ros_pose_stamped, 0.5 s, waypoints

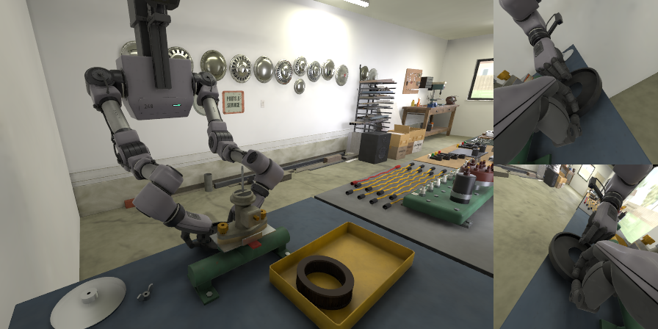R 585 -79 20, -1 8 -100, 12 99 8, 0, tips 15 38 109, 21 53 110, 5 45 63, -12 43 56, -28 40 51. L 587 63 19, -1 -9 -100, -9 99 -9, 0, tips 15 -40 108, 22 -55 110, 5 -45 62, -12 -43 56, -28 -40 51. Base. Camera 1168 -309 466, -79 54 -30, 57 82 -1
right_pose: {position: {x: 0.5852, y: -0.0787, z: 0.0195}, orientation: {x: -0.062, y: -0.997, z: -0.041, w: 0.005}}
right_gripper: {position: 0.0000}
right_thumb: {thumb_x: 0.0147, thumb_y: 0.0379, thumb_z: 0.1087}
right_index: {index_x: 0.0214, index_y: 0.0533, index_z: 0.1102}
right_middle: {middle_x: 0.0050, middle_y: 0.0452, middle_z: 0.0629}
right_ring: {ring_x: -0.0118, ring_y: 0.0432, ring_z: 0.0561}
right_little: {little_x: -0.0278, little_y: 0.0402, little_z: 0.0505}
left_pose: {position: {x: 0.5867, y: 0.0627, z: 0.0187}, orientation: {x: 0.046, y: -0.998, z: 0.047, w: 0.006}}
left_gripper: {position: 0.0000}
left_thumb: {thumb_x: 0.0149, thumb_y: -0.0396, thumb_z: 0.1082}
left_index: {index_x: 0.0216, index_y: -0.0552, index_z: 0.1103}
left_middle: {middle_x: 0.0050, middle_y: -0.0447, middle_z: 0.0623}
left_ring: {ring_x: -0.0118, ring_y: -0.0433, ring_z: 0.0558}
left_little: {little_x: -0.0277, little_y: -0.0401, little_z: 0.0506}
base: {forward: 0.0000, left: 0.0000, turn_left: 0.000}

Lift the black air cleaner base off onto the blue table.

right_pose: {position: {x: 0.5856, y: -0.0791, z: 0.0044}, orientation: {x: -0.060, y: -0.997, z: -0.039, w: 0.003}}
right_thumb: {thumb_x: 0.0208, thumb_y: 0.0636, thumb_z: 0.0878}
right_index: {index_x: 0.0194, index_y: 0.0271, index_z: 0.0876}
right_middle: {middle_x: 0.0050, middle_y: 0.0453, middle_z: 0.0629}
right_ring: {ring_x: -0.0117, ring_y: 0.0433, ring_z: 0.0561}
right_little: {little_x: -0.0276, little_y: 0.0403, little_z: 0.0504}
left_pose: {position: {x: 0.5880, y: 0.0625, z: 0.0038}, orientation: {x: 0.044, y: -0.998, z: 0.046, w: 0.004}}
left_thumb: {thumb_x: 0.0202, thumb_y: -0.0645, thumb_z: 0.0896}
left_index: {index_x: 0.0196, index_y: -0.0296, index_z: 0.0881}
left_middle: {middle_x: 0.0050, middle_y: -0.0448, middle_z: 0.0624}
left_ring: {ring_x: -0.0117, ring_y: -0.0434, ring_z: 0.0558}
left_little: {little_x: -0.0273, little_y: -0.0394, little_z: 0.0512}
